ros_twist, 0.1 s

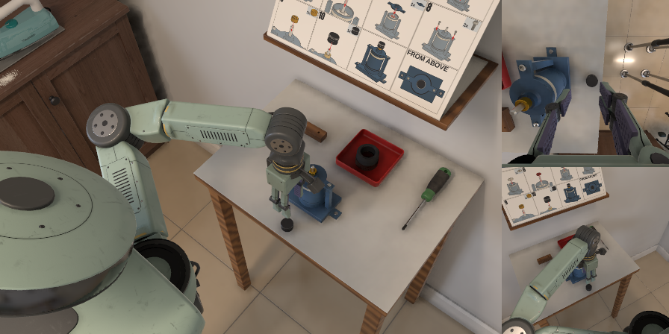R 579 0 107, 1 1 -100, -100 0 -1, 48. Base. Camera 140 -396 1064, 38 45 -81, 66 -74 -10

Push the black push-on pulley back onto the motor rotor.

twist: {linear: {x: -0.036, y: -0.006, z: -0.138}, angular: {x: 0.00, y: 0.00, z: 0.00}}
gripper: {position: 0.048}
cmd_vel: {linear: {x: 0.000, y: 0.000}, angular: {z: 0.00}}
